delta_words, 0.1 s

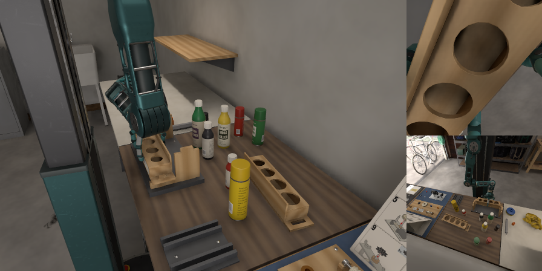R -224 540 899, -1 100 0, -92 -1 -39, 103, tips 0 -65 152, 50 29 153, -50 29 152. Base. Camera 619, -1 47 88, 100 1 0

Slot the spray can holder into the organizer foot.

R right 0 tipaway 0 open 3t500499500i502501500m498501500 B500500500
